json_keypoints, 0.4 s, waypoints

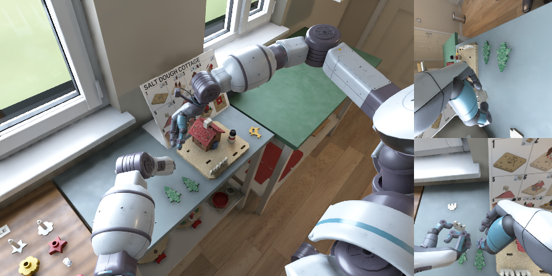R 725 110 139, -38 57 -73, 79 -21 -57, 21, tips 21 37 153, 30 78 154, 5 78 154. L 747 216 75, 70 -13 -70, 44 86 27, 25, tips 25 -27 134, 25 -88 135, 9 -55 79. Base. Camera 226 533 926, 42 -50 -75, -72 -69 6
{"right": {"points": [770.6, 41.7, 226.3, 708.9, 114.2, 150.4, 741.2, 105.7, 127.0], "thumb": [21.4, 37.2, 153.2], "index": [29.6, 78.4, 154.1], "middle": [5.4, 78.3, 154.1]}, "left": {"points": [663.4, 231.7, 159.3, 756.9, 235.3, 81.0, 737.4, 196.8, 68.6], "thumb": [24.6, -26.6, 133.8], "index": [25.0, -88.3, 135.3], "middle": [8.7, -55.3, 79.1]}, "base": [0.0, 0.0, 0.000]}

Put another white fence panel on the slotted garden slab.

{"right": {"points": [770.5, 41.8, 226.2, 708.9, 114.2, 150.1, 741.0, 105.7, 126.9], "thumb": [21.6, 36.9, 152.9], "middle": [5.4, 78.5, 154.2]}, "left": {"points": [619.3, 189.5, 156.5, 722.6, 170.8, 96.6, 707.2, 148.4, 84.4], "thumb": [24.6, -32.6, 131.8], "index": [26.0, -81.3, 132.7], "middle": [8.6, -55.3, 79.8]}, "base": [0.1, -0.1, 0.000]}
